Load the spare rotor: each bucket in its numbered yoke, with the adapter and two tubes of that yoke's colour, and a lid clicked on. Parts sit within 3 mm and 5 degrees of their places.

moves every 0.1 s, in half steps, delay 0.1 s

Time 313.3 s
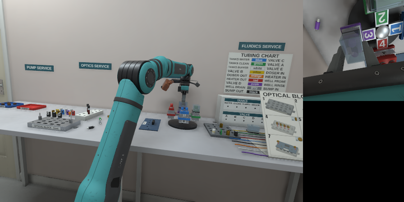C510 R553546505500600500484500401039

R498508498
R497520496
R498530498
R498538498
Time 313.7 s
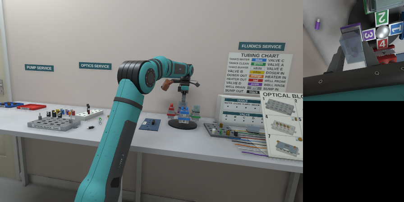C510 R553546505500600500484500401039

R498540498
R498536498
R498524498
R498508498
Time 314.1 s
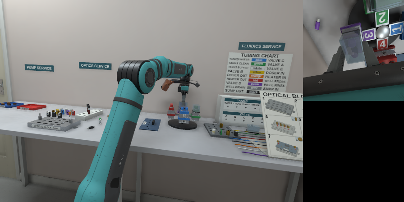C510 R553546505500600501484501401039

R498492498
R498478498
R498476498
hold
